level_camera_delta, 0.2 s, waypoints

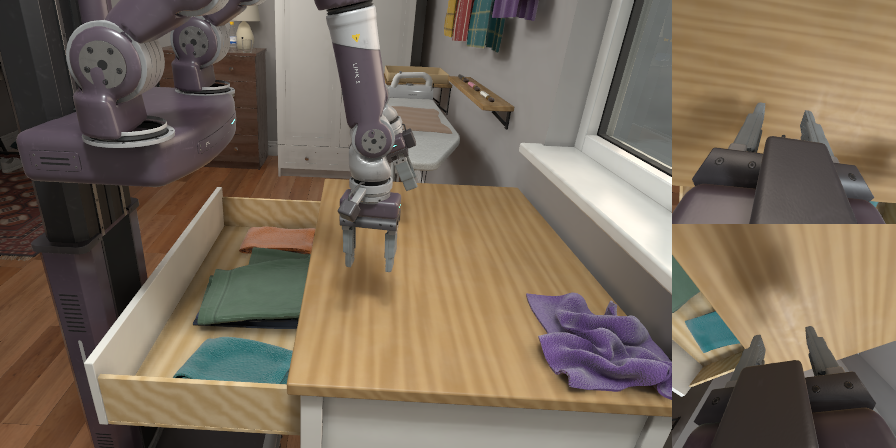R 73 409 712, 5 100 0, 96 -5 -26, 60. L 191 384 1065, 45 89 0, -11 5 -99, 53. Base. Camera 680, 1 43 90, 100 -3 0

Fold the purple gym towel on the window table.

R524501501501516495500 L514504488498500500500 B500500500
